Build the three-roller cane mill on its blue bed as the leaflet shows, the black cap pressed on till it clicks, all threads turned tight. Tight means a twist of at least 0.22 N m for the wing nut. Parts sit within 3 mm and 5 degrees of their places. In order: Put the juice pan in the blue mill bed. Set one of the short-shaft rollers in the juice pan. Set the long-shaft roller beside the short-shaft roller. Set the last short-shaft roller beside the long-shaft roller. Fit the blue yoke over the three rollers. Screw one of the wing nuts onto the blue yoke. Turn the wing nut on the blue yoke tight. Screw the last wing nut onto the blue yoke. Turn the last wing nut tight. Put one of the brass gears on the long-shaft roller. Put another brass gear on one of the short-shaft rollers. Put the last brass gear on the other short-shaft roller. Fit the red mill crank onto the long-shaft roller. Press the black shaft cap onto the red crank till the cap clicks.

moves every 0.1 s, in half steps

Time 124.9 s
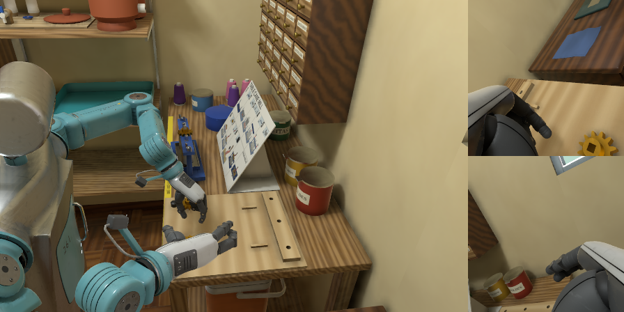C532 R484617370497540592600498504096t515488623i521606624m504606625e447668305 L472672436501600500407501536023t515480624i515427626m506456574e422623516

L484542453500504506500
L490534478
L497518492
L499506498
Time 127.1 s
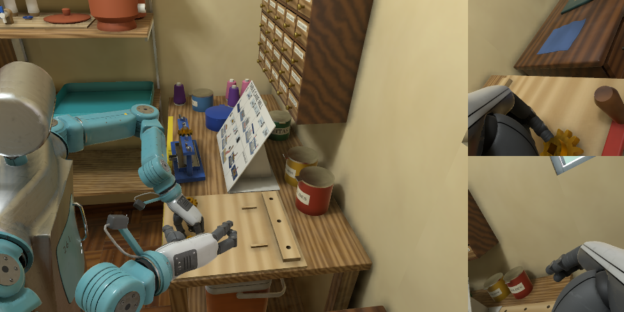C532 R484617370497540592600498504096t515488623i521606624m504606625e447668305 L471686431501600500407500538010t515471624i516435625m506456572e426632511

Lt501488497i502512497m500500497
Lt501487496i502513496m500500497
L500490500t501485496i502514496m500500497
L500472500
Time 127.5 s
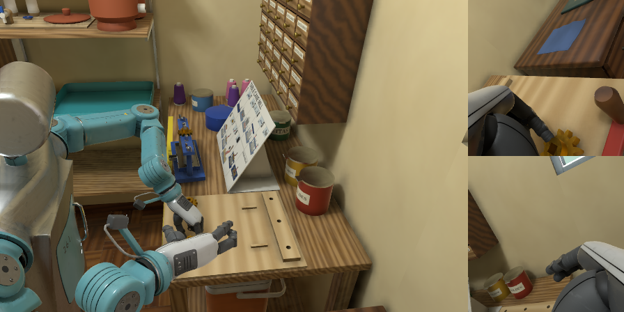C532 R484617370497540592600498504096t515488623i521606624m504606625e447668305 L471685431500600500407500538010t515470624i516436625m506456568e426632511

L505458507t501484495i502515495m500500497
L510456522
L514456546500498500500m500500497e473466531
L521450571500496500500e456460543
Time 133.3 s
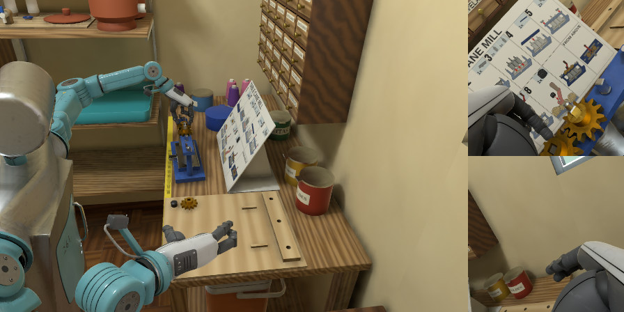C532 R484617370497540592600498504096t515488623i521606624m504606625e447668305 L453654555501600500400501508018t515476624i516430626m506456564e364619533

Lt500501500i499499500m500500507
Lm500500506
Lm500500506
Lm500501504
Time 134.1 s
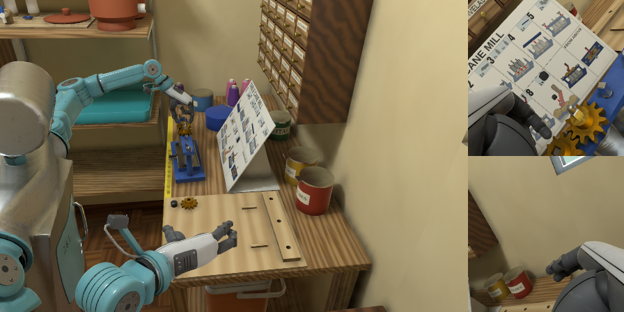C532 R484617370497540592600498504096t515488623i521606624m504606625e447668305 L453651554502600500400502509022t515478624i515427626m506457574e364619533

L503432473508508493500
L504434452515510488500
L506452426519514483500
L509474404523516479500
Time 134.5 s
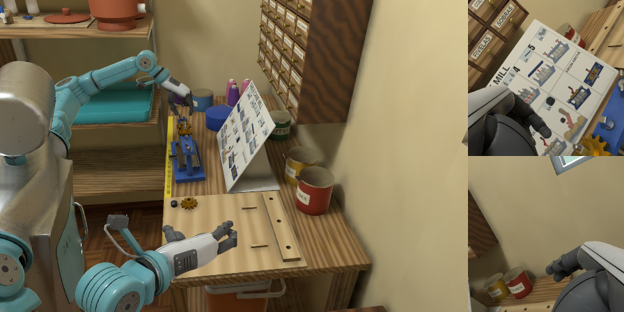C532 R484617370497540592600498504096t515488623i521606624m504606625e447668305 L454640546510599510402508516023t515479624i515426626m506457574e361618532

L511498390522518478500e465508495
L511514386518520479500e472510497
L511526386510522486500
L512534388502524493500
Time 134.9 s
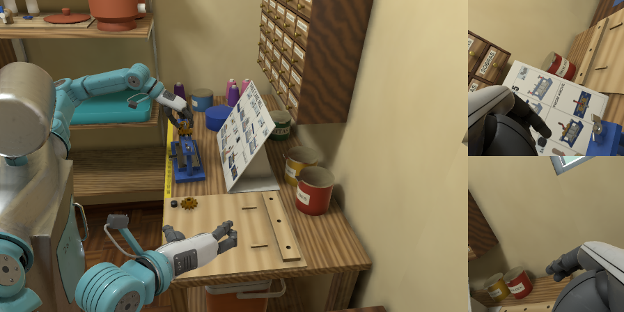C532 R484617370497540592600498504096t515488623i521606624m504606625e447668304 L457641523525595521406518531023t515479624i515426626m506457574e355619531

L513546392497524499500
L516550395495524504500
L517554397491524511500
L516558401487522517500
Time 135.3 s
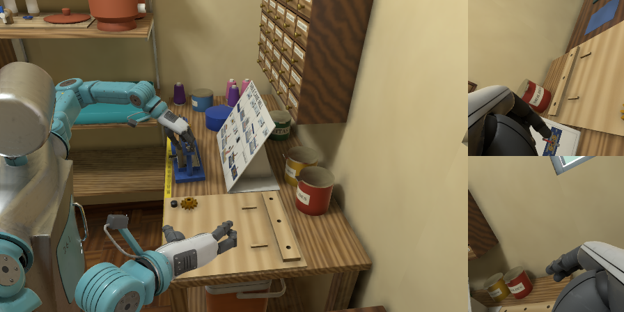C532 R484617370497540592600498504096t515488623i521606624m504606625e447668304 L461653498524596512413516547023t515479624i515426626m506457574e362619533

L517562407486520526500e581498508
L517566414487520530500
L517574420491518529500
L513582428492514526500
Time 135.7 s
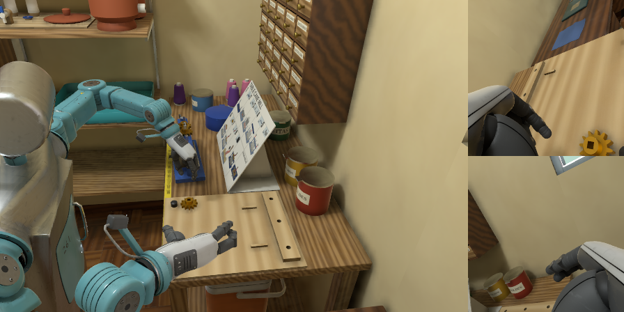C532 R484617370497540592600498504096t515488623i521606624m504606625e447668305 L464668480505600502418503557023t515479624i515426626m506457574e380620533

L509574452495510517500
L504560475498506507500
L499534492
L499512498
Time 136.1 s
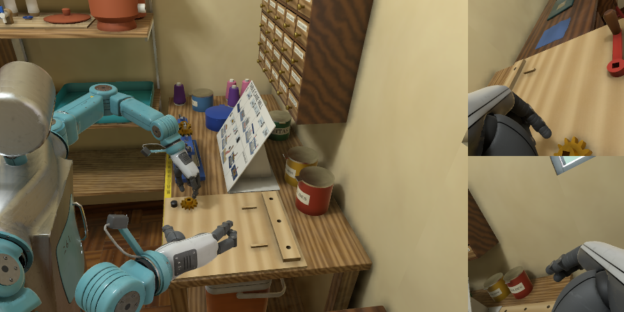C532 R484617370497540592600498504096t515488623i521606624m504606625e447668305 L465678475499600500420499560023t515479624i515426626m506457574e388623532

hold
hold
L500500500
L500504500500502500500t500499500i500502500
L502520499
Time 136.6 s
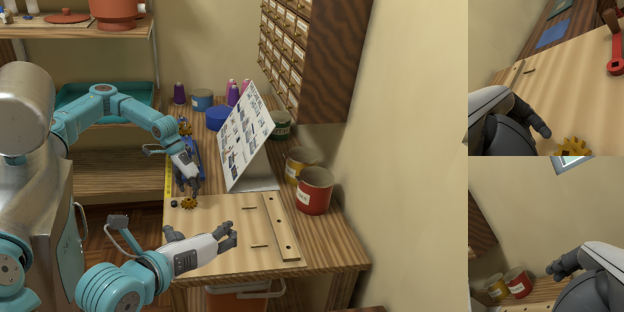C532 R484617370497540592600498504096t515488623i521606624m504606625e447668305 L465679475500600500421500561022t515479624i515427626m506457574e388623532

L502536499
L502536499
L500528500499500498500
L500514500
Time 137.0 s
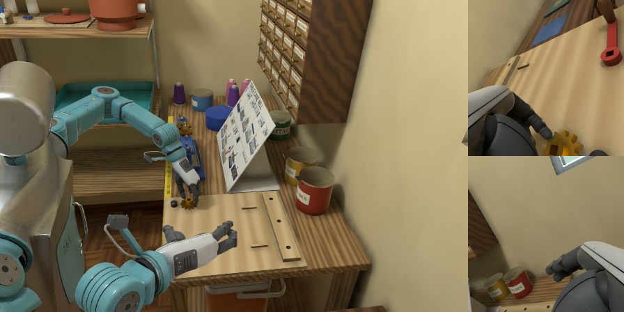C532 R484617370497540592600498504096t515488623i521606624m504606625e447668305 L465685475500600500421500561021t515479624i515428626m506457574e389625532

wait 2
Lt500497500i500504500
Lt500492500i500510500
Lt500489500i500507500
Lt500495500i500507500
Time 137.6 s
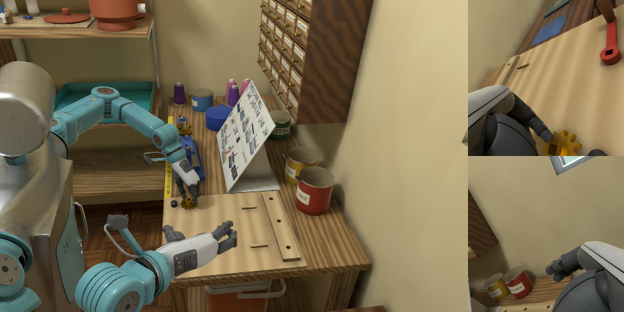C532 R484617370497540592600498504096t515488623i521606624m504606625e447668305 L465685475500600500421500561012t515473625i515434626m506457574e389626532

Lt500500499i500504499
Lt501495498i502510497m500500499
Lt501488496i502515495m500500497
Lt502483495i503516494
L500500500i502515495m500500497
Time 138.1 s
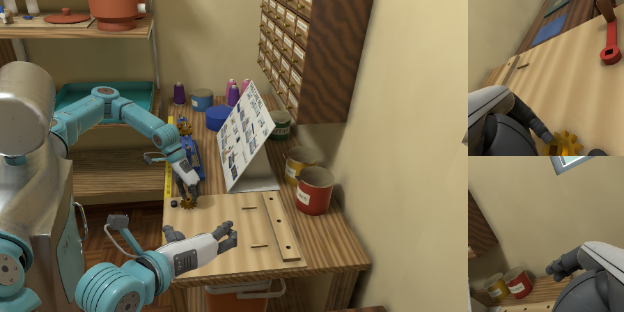C532 R484617370497540592600498504096t515488623i521606624m504606625e447668305 L465686475500600500421500561011t515473624i515437625m507456571e389626532

Lt501486496i502513496m500500497
Lt501491498i501508498m500500497
Lt501493499i501506499m500500497
Lm500500497
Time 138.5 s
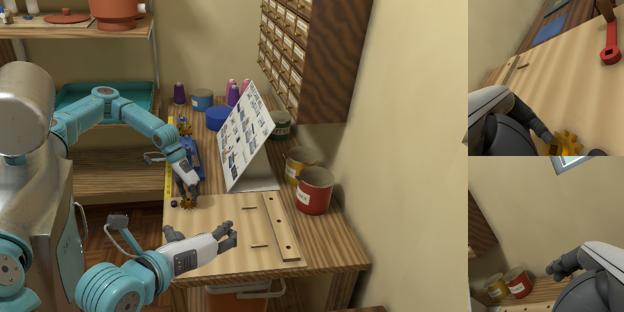C532 R484617370497540592600498504096t515488623i521606624m504606625e447668305 L465686475500600500421500561011t515473624i515437626m507456568e389626532

Li501507498m500500497
L500490500m500500497
L500470500
L501442502500498500500t501491498i501508498m500499498
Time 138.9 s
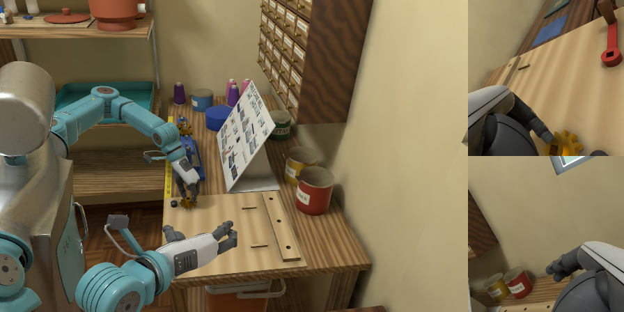C532 R484617370497540592600498504096t515488623i521606624m504606625e447668305 L465683475500600500421500561012t515473624i516437626m507456564e388625532

L499416504500494500500t500491498
L500400513500490500500t500490497i501510497e487466505
L498394526501488502500t501488497i502511497e486464503
L495396542501486502500t501487497i502513496e478470503
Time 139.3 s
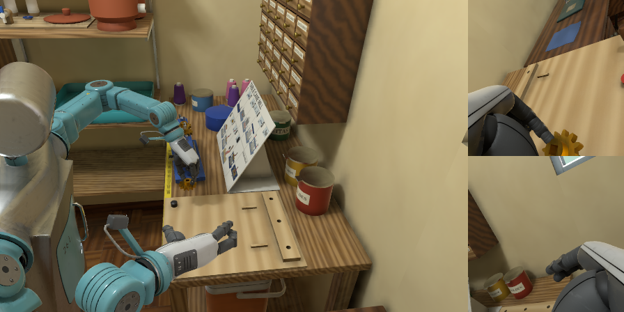C532 R484617370497540592600498504096t515488623i521606624m504606625e447668305 L465664478500600500417500556011t515472624i515436626m507455563e386619532

L493402560498484501500t501486496i502515495
L492414575498484501500t501484496i502516495
L493430589501484502500
L490446599501484502500
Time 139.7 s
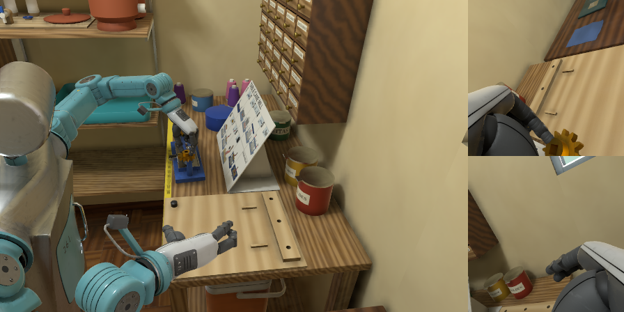C532 R484617370497540592600498504096t515488623i521606624m504606625e447668305 L463648490500600499412500548011t515472624i515437625m507455563e379616533

L488462606501482502500
L487478610500482500500
L489492614500484500500
L489506608501488502500
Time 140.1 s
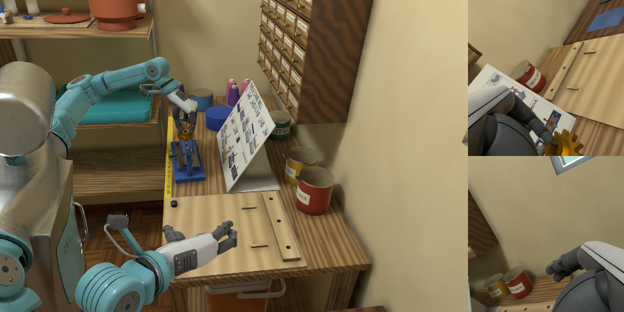C532 R484617370497540592600498504096t515488623i521606624m504606625e447668305 L460641515499600499406500535011t515472624i515437626m507455563e372617533

L489518595503490501500
L492526568502492499500
L495530535
L500526513
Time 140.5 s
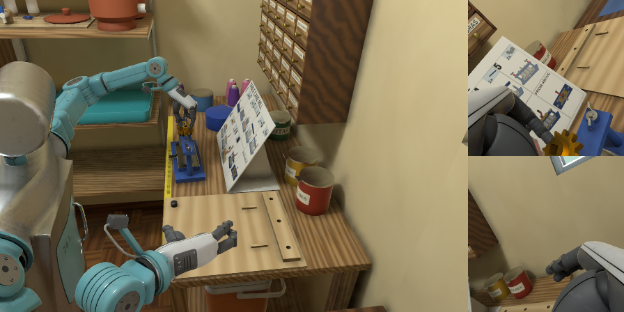C532 R484617370497540592600498504096t515488623i521606624m504606625e447668305 L458646530499600499405500530011t515472624i515437626m507455563e369618533

L501514502
hold
hold
hold
hold
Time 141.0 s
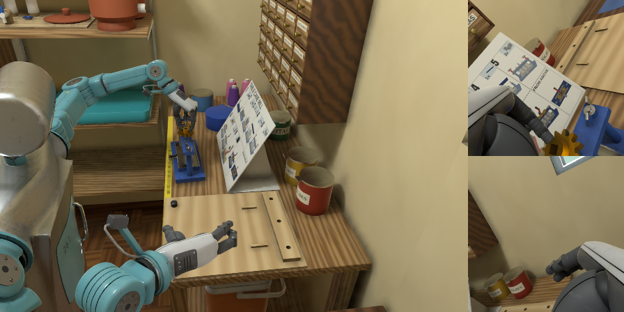C532 R484617370497540592600498504096t515488623i521606624m504606625e447668305 L458648530499600499405499530011t515472624i515437626m507455563e368618533

hold
L500500500499500498500
L500502500
L500506500
L500512500500502500500
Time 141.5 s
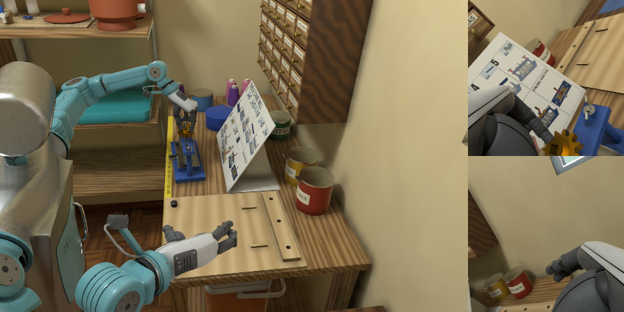C532 R484617370497540592600498504096t515488623i521606624m504606625e447668305 L458649530500600499405500530011t515472624i515437626m507455563e368618533

L500520500500504500500
L500524500
L500522500
L500514500
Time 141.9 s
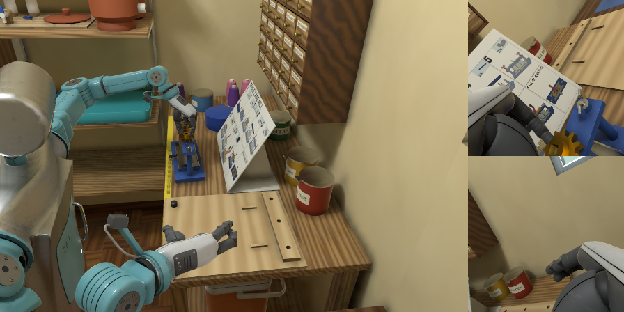C532 R484617370497540592600498504096t515488623i521606624m504606625e447668305 L458654530500600499405500532011t515472624i515437626m507455563e367619533

L500508500
L500504500
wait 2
Lt501488497i502512497
Lt500496499i500504499
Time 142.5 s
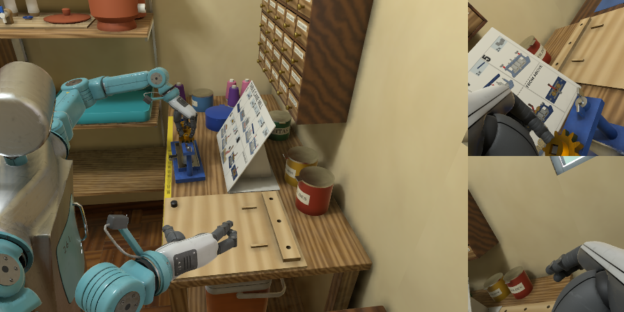C532 R484617370497540592600498504096t515488623i521606624m504606625e447668305 L458654530500600499405500532011t515472624i515436626m507455563e367619533

Lt500501500i500499500
Lt500501500i500499500
Lt500502500i500498500
Lt500502500i500498500
Lt500506500i500494500m500500502
Li500494500m500501505
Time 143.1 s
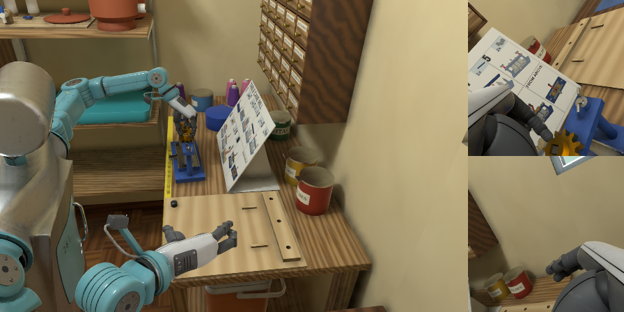C532 R484617370497540592600498504096t515488623i521606624m504606625e447668305 L458654530500600499405500532019t515477624i515431626m507455564e367619533

Lt500503500m500502507
Lm500501507
Lm499500506
hold
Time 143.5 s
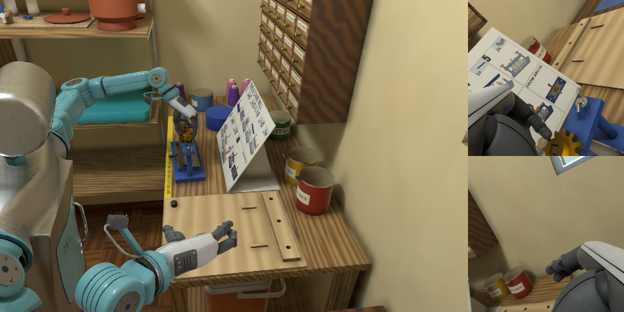C532 R484617370497540592600498504096t515488623i521606624m504606625e447668305 L458654530500600499405500532022t515479624i515428626m506457573e367619533

hold
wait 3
L498498501m500500501
L498484501
L500470500
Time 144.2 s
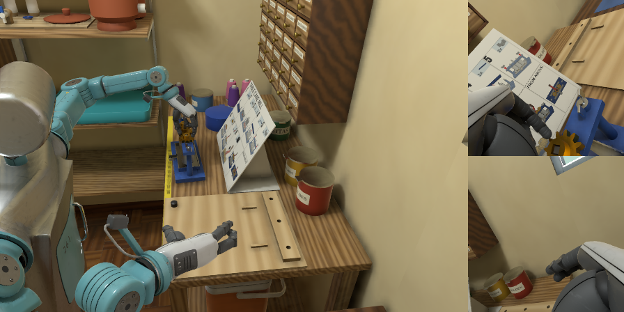C532 R484617370497540592600498504096t515488623i521606624m504606625e447668305 L458652530500600499405500532022t515479624i515427626m506457574e367619533

L502462499
L502464499
L500478500
L500492500
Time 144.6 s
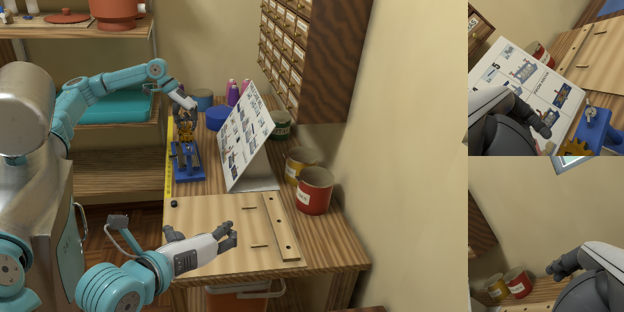C532 R484617370497540592600498504096t515488623i521606624m504606625e447668305 L458647530500600499405500532022t515479624i515427626m506457574e368618533

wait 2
Lt500502501i500497500m500499501
Lt500515501i500482498m500496510
Lt500535497i500466494m498473535
Lt500548486i502452484m497436538
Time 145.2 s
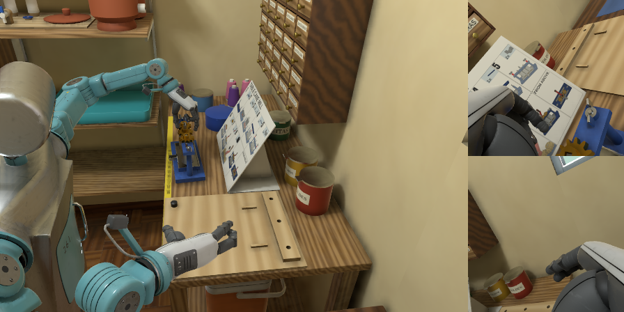C532 R484617370497540592600498504096t515488623i521606624m504606625e447668305 L458647530500600499405500532048t515494626i515410624m505452589e368618533

Lt499540484i506465486m499422521
Lt500525484i506479489m500443501
Li504490493m501474494
Lt501504495m500489495
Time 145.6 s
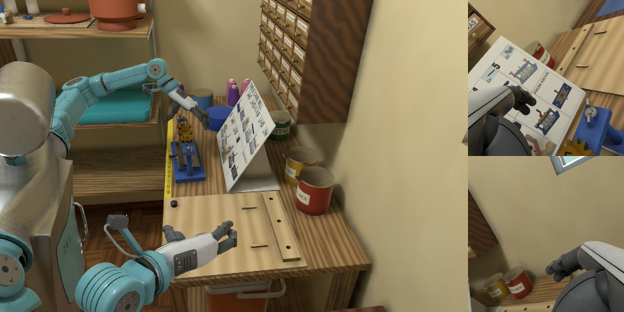C532 R484617370497540592600498504096t515488623i521606624m504606625e447668305 L458647530500600499405500532096t514535608i521373609m504376611e369618533

hold
L505496490500502500500t500496504i500505504m500503503
L512488475501506497500t500490508m500504504
L523482450504512492500t500491508i500505504m500504504
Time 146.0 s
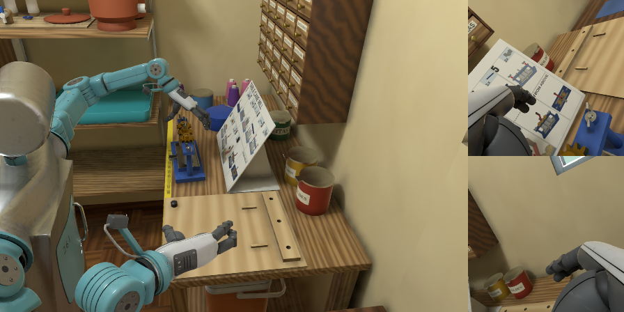C532 R484617370497540592600498504096t515488623i521606624m504606625e447668305 L460646528501600499406501534096t515532610i521374610m504374612e370618533

L531482424507518485500t500498503i500504504m500504504
L533486406510522480500t500500501i500504504m500505504e513494502
L529490401511524477500e511494502
L522492399513526476500t500498500m500502501e513494500
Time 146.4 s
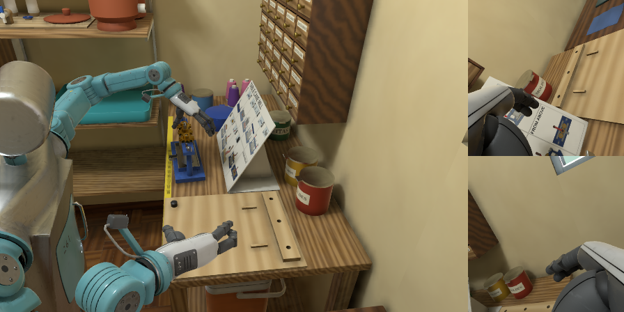C532 R484617370497540592600498504096t515488623i521606624m504606625e446668305 L467642511514599506412509547096t515528614i521379615m504379616e373617533

L518498399513528476500t500500499i500503501m500501500e517496500
L514500395510530480500t500496502i500505503m500503501
L509502393508534487500t500499501i500501500m500499500
L504506389506536492500i500502501m500501501
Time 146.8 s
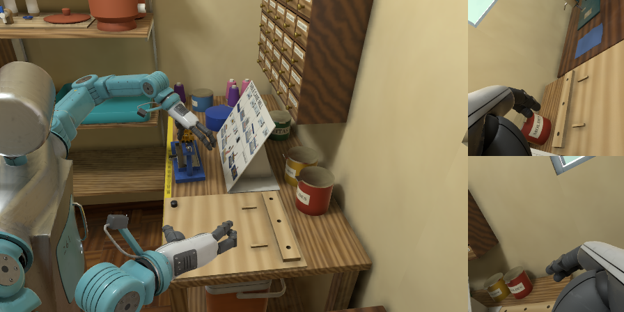C532 R484617370497540592600498504096t515488623i521606624m504606625e447668305 L471642489529595509426516566096t515526615i521383617m504381617e378616533

L499508388503536497500t500502499i500498499m500499500
L495510389500536500500t500501500i500498499
L490514391499536503500e559494488
L484520393498536505500e562492483
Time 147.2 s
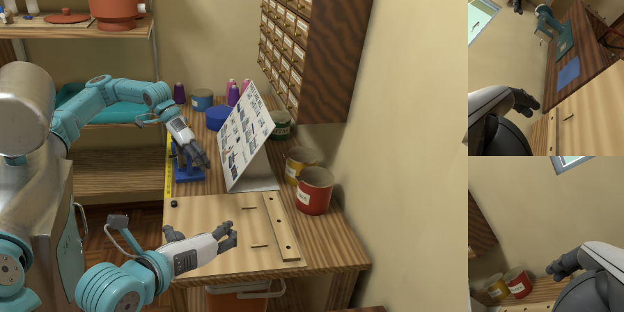C532 R484617370497540592600498504096t515488623i521606624m504606625e447668305 L470644466531595503446515583096t515527615i521381616m504380617e390615531

L479522397494534508500
L475526405489534512500
L474532412486532515500t500500499
L472538419485530518500
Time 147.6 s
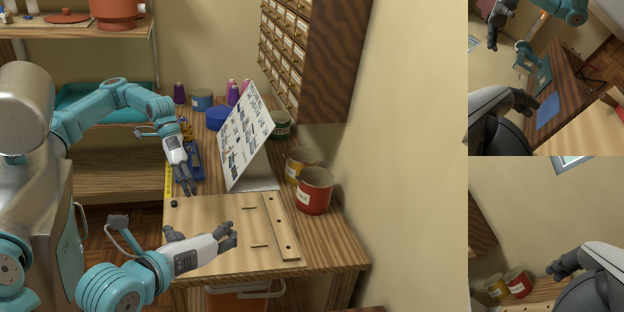C532 R484617370497540592600498504096t515488623i521606624m504606625e446668305 L465650445523597491466517592096t515527615i521380615m504380617e403616527

L469546424483530519500
L469556430483528517500
L471572440484526514500e533546480
L477576457487520511500e522546484
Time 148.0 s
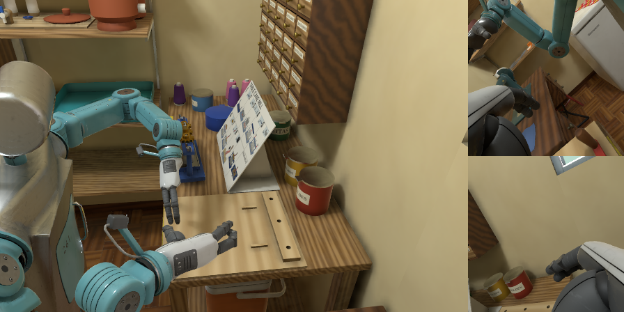C532 R484617370497540592600498504096t515488623i521606624m504606625e446668305 L459661430508597476482525595096t515526615i521380615m504380617e412624523

L486570479491514505500e509540490
L494548494
L497524499498502501500
hold
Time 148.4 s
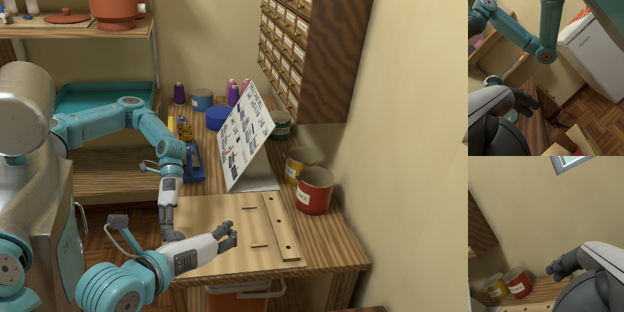C532 R484617370497540592600498504096t515488623i521606624m504606625e447668305 L457672427503596472488528595096t515526615i521380615m504380617e413630522

hold
hold
hold
L503518501
L504538501502502499500t500500501
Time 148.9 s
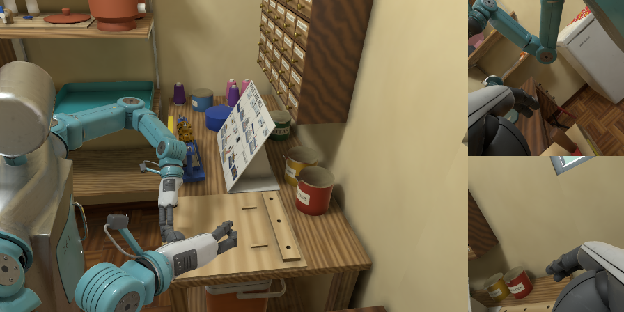C532 R484617370497540592600498504096t515488623i521606624m504606625e447668305 L457673427503596472488528595096t515526615i521380615m504380617e413631521

L502552499
L502552499
L500544500
L500530500
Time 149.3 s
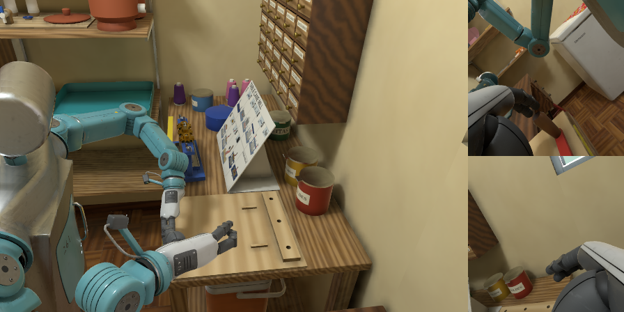C532 R484617370497540592600498504096t515488623i521606624m504606625e447668305 L457683427503596472489528595096t515526616i521380615m504380617e413636520

L500514500
hold
Li500501501
Lt500495502i501500500m500506504
Lt500488506i500501500m500511507
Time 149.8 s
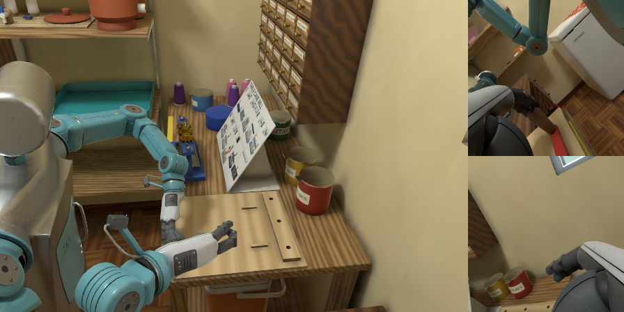C532 R484617370497540592600498504096t515488623i521606624m504606625e447668305 L457685427503596472489528595096t515526616i521380615m504380617e413637520

Lt500492504i500504502m500501500
Lt500489503i499509504m500501498
Lt501481504i499515506m500503498
Lt501479505i499516506m500506501
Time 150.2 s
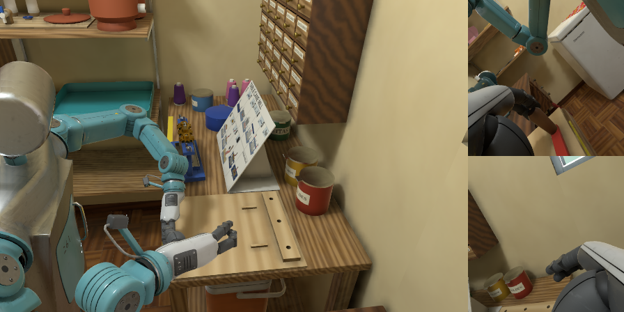C532 R484617370497540592600498504096t515488623i521606624m504606625e447668305 L457685427503596472489528595096t515517619i521382616m504386619e413637520

Lt501478505i499518506m501507502
Lt500478505
L500502500t500477505
Li498518507
hold
L500498500
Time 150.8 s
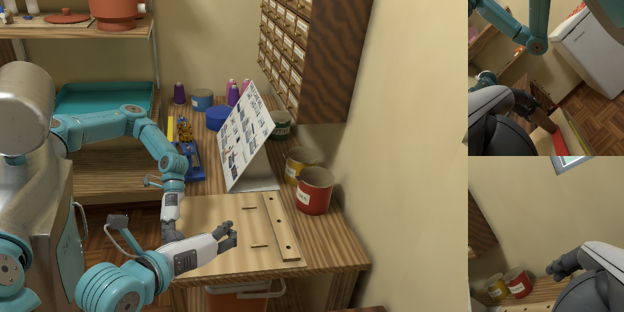C532 R484617370497540592600498504096t515488623i521606624m504606625e447668305 L457685427503596472489528595096t515516620i523383617m503388620e413637520

L500482500
L501462502500498500500
L501446516500492500500
L502440535500484500500e469460526
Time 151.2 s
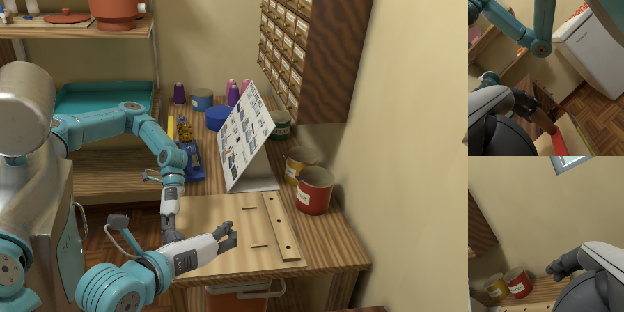C532 R484617370497540592600498504096t515488623i521606624m504606625e447668305 L457680428504596473488528595096t515516620i523383618m503389620e412634522

L505438562500476500500e444458539
L505440583500470500500e425462541
L507444593498464501500i497517505m502505501e414470538
L508450595498462501500e412470533
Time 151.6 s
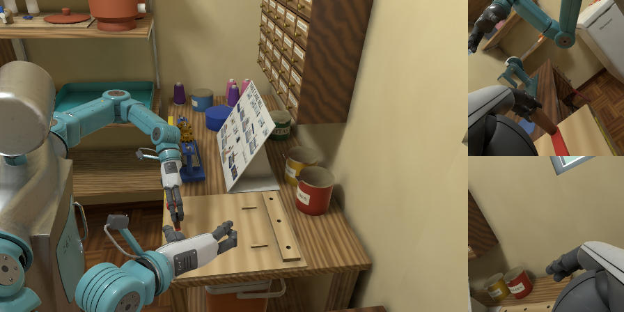C532 R484617370497540592600498504096t515488623i521606624m504606625e446668305 L458667442509596474470528591096t515516620i523383618m503389620e397626529

L507458593500462500500
L506462589501462502500
L507464587501462502500
L507466587500462500500
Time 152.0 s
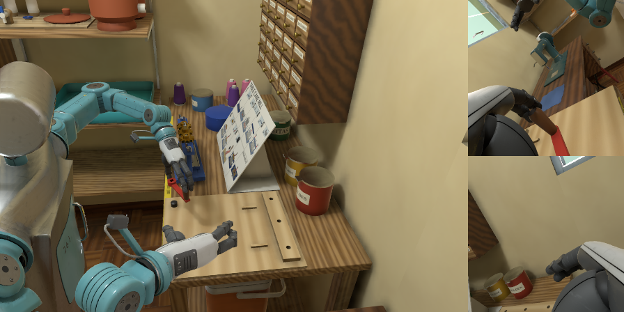C532 R484617370497540592600498504096t515488623i521606624m504606625e447668305 L459659461515596476446528579096t515517620i523383617m503389620e381622533

L506470585500462500500
L505472583500462500500t501476505i496517506
L507472580500460500500
L507472580500460500500
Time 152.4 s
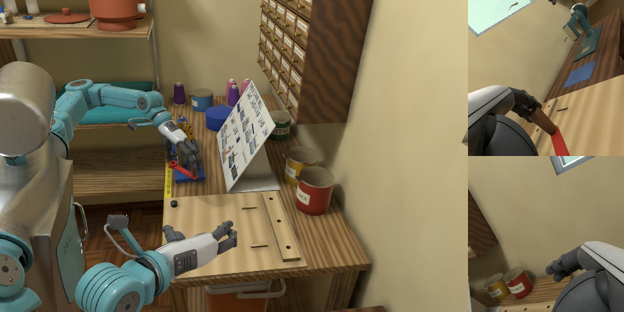C532 R484617370497540592600498504096t515488623i521606624m504606625e447668305 L461652480522596482424528559096t515516620i522383618m503389620e368620533

L507474582501462502500
L505474583501462502500
L506474585500462500500
L506474585502462499500i496516505m503504501
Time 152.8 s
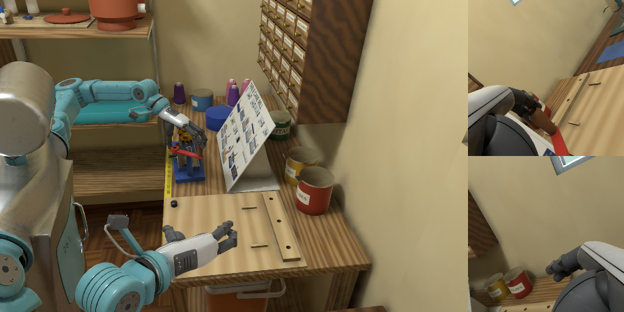C532 R484617370497540592600498504096t515488623i521606624m504606625e447668305 L462647498525596488411527536096t515517620i522383618m503389620e361619532

L507476588502462499500
L508476590500460500500
L509476594500460500500
L509476599500462500500
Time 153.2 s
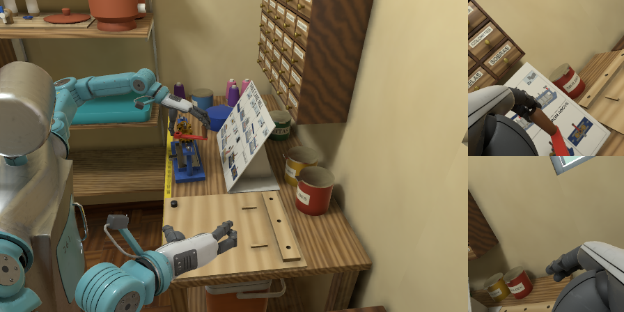C532 R484617370497540592600498504096t515488623i521606624m504606625e447668305 L463642514527596494405527513096t515516620i522383617m503389620e358618532

L508476603500464500500
L509478605500464500500
L509484594502470499500
L508494578502478499500i496516505m504505501
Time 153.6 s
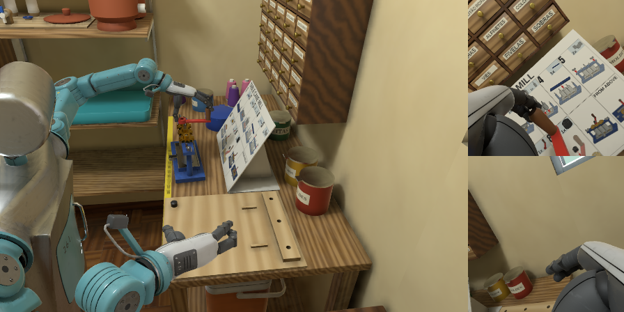C532 R484617370497540592600498504096t515488623i521606624m504606625e447668305 L465637538527596502405527486096t515516620i522383617m503389620e360618532

L504510549502486499500
L502520523
L500516506
L500506500
